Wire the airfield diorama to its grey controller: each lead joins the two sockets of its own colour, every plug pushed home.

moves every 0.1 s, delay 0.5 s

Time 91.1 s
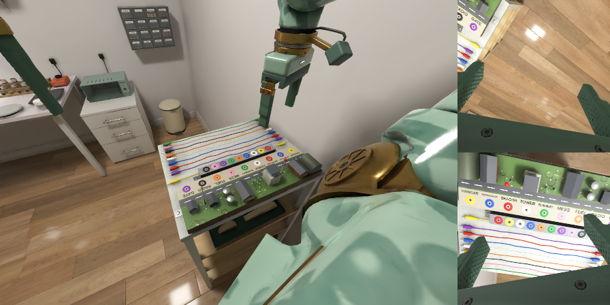C544 R529550339501600500433501425110e586478297 L441522283501600500434500425110e414486219 E451544

hold
E507500
E525500
E553499
E584498
E613498
E638498
E656497
E668497
E671497
E667497
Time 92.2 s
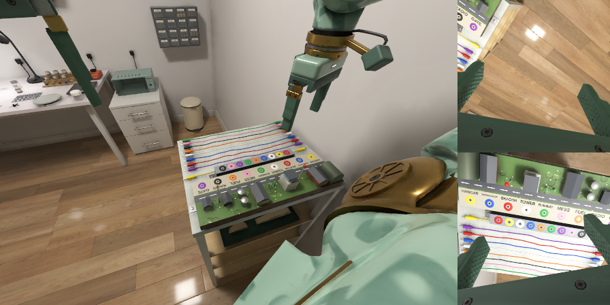C544 R547550332501600500422501438110e596478282 L451522292501600500422500438110e413486233 E461544

E654497
E635498
E609498
E578499
E546499
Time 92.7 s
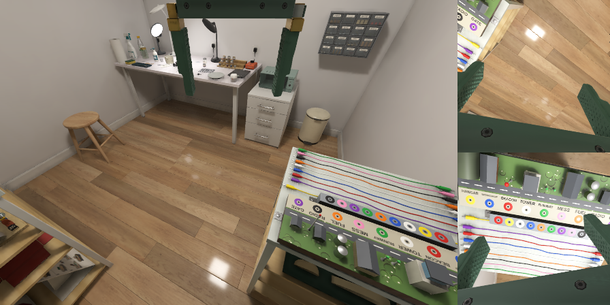C543 R605550268501600499401501512110e602478197 L508522308500600499401500512110e440486294 E506543

hold
hold
hold
hold
hold
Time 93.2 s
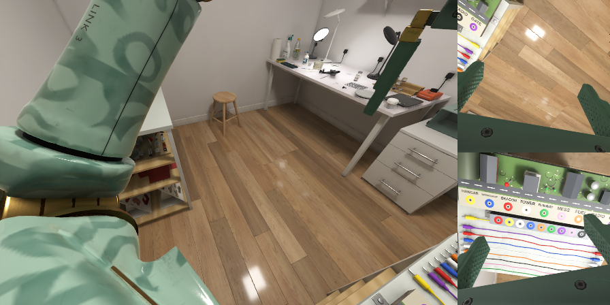C542 R604551193500600499431501572110e558478139 L555523285500600499431500572110e493486317 E546542

hold
R499499500 L499499500
R499495499e500497498 L499495499e498495498
R499489499e500491497 L499489499e496487496
R499482499e501484496 L498481498e495480494
R498477499e500479497 L498476499501500499500e494476492
R499472499500500499500e499478497 L499472500e494474490
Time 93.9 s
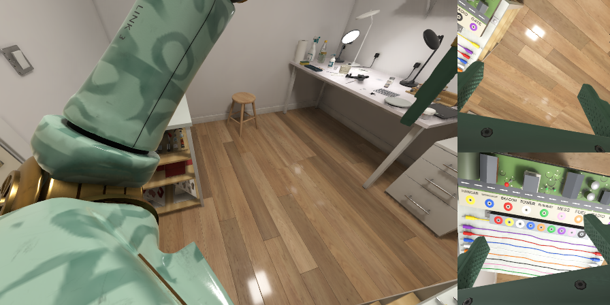C542 R601551185500600499437501577110e550478135 L559523280500600499436500577110e500486317 E550542

R499474500e500478497 L499474500e495476491
R500476500e501478498 L500476500e496477492
R500479500e502479498 L500480500e497479494
R500479500e502479498 L500480500e497479494
R500479500e502479498 L499479500e497479494
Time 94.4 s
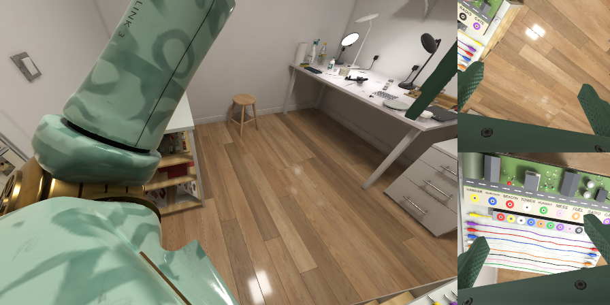C542 R603550186500600499437501577110e553480136 L561521282500600500437500577110e500486317 E550542

R500478500e502479499 L499478500e497478494
R499479500e502479499 L500478500e498479494
R499480500e502479499 L500479500e498479495
R500479500e502479499 L500480501e498479495
R500479500e503479499 L500480501e498479495
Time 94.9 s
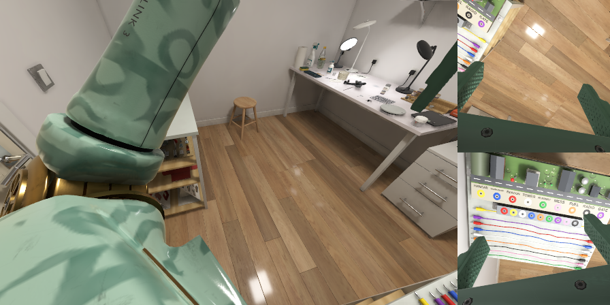C542 R606549189501600499437501577110e557480138 L564521285500600500437500577110e502486316 E550542

R500479501e503479499 L500479501e499479495
R500480501500500501500e504480499 L500480500500500500500e499480496
R500484500e505481499 L501484500e500482498
R500491500e504486498 L501491501e500487499
hold
